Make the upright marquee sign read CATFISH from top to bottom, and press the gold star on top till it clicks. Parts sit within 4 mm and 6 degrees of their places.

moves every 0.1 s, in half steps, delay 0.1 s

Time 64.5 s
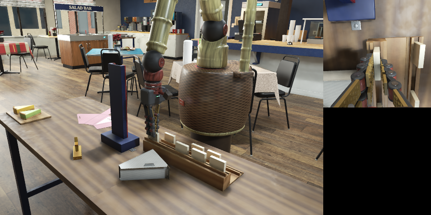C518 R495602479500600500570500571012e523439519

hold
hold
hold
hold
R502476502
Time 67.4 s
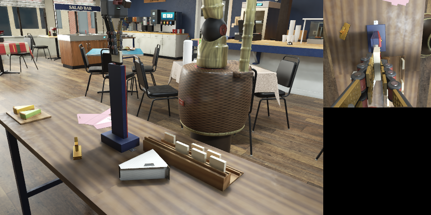C518 R458525498500600500571500571011e533407556

hold
R500498502
R500502502
R500506502
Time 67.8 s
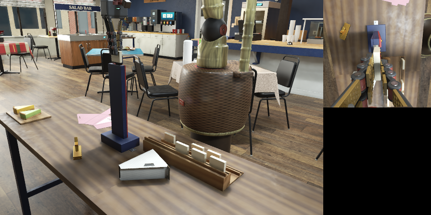C518 R458525498500600500571500571011e533408556

R502508504
R502508504
R502508504
R502508502
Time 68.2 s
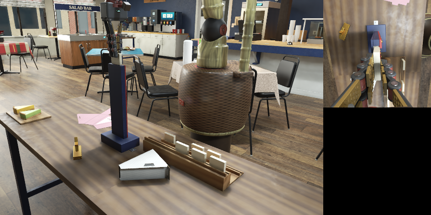C518 R458527498500600500571500571011e532408555

R502508502
R502508504
R502508504
R502508504
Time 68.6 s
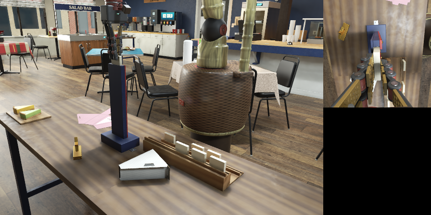C518 R458529498500600500571500571011e531409555

R502506502
hold
hold
hold
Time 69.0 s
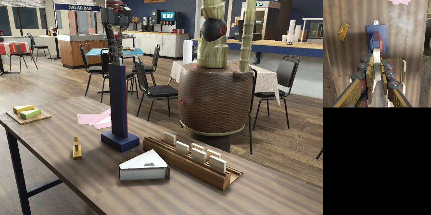C518 R458531498500600500571500571011e531409554

R502496504500500500510
R502496504500500500508
hold
hold
hold
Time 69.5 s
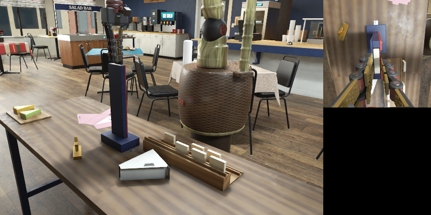C518 R458531499500600500571500571019e531409554

R500496502
R502492500498500500507
R506478496
R517468491
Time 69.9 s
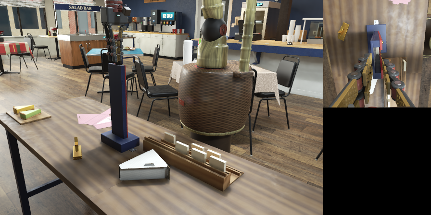C518 R458530498500600500571500571019e531409554

R538472476
R559484460
R576496443
R584504433
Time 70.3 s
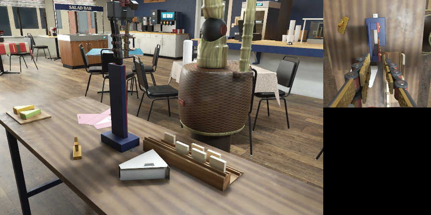C518 R467526492500600500571500571026e536407554

R589512432
R588518434
R586528435
R584536437
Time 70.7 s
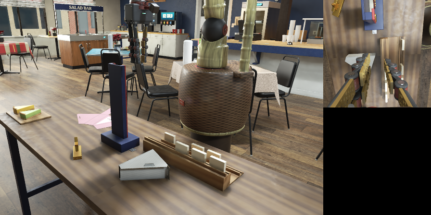C518 R485530477499600500571500571026e541407549

R580546439
R578552439
R578556441
R576558441
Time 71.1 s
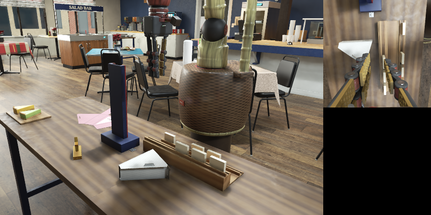C518 R501540463500600500571500571026e544411540

R576560443
R576558443
R576558443
R576558443
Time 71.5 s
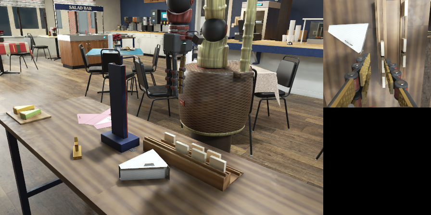C518 R517553451500600500571500571026e548417529

R576560443
R576558441
R574560441
R572562444
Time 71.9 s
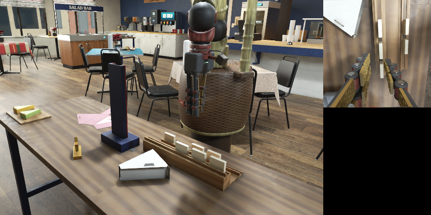C518 R531564440500600500571500571026e552425517

R567572450
R557578458498500500500
R540578471
R523570483
